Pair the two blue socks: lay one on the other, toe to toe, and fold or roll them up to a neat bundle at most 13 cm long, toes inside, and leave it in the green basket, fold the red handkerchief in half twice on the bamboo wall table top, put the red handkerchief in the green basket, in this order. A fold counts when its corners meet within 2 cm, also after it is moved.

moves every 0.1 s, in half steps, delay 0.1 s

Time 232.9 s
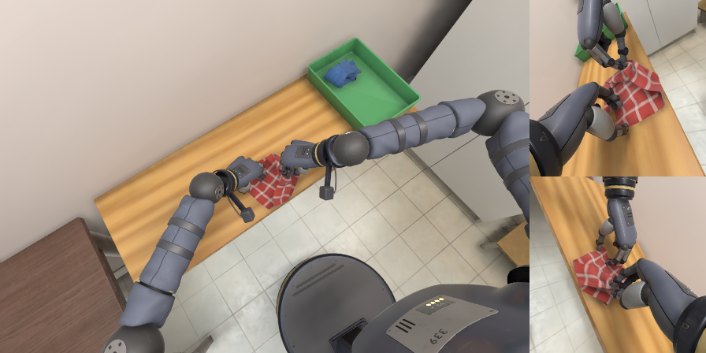C570 R519669316500600500406500534000t516546621i524557625m505547621r490543556l478542551e620616329 L491679312504600504433506426035t516478624i523428626m506428626r490460566l478461559e446622219

hold
hold
Lt500496501i500505500m500505500
Lt500488500i500513499m500513499
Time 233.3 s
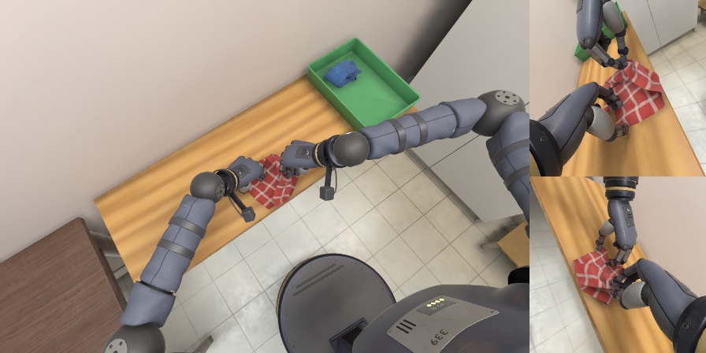C570 R519669316500600500406500534000t516546621i524557625m505547621r490543556l478542551e620616329 L491679312503600504433505426035t515479624i523428626m506428626r490460566l478461559e446622220

Li500512500m500512500
Li500506500m500506500
Li500503500m500503500
Lt500496500
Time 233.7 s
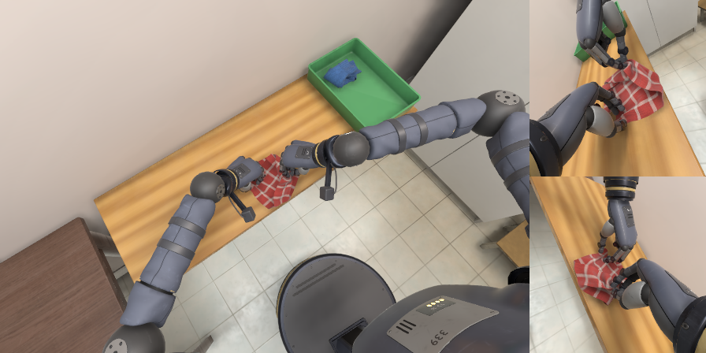C570 R519669316500600500406500534000t516546621i524557625m505547621r490543556l478542551e620616329 L491679312503600504433505426014t515469624i523440626m506440626r490460566l478461559e446622220

Lt501496499i500504499m500503499
Lt502484495i499509497m500508497r500500498l501500498
Lt503476490i498513495m499512494r500500497
L500508500t502484494i498508497m499508496r500500497l501499497
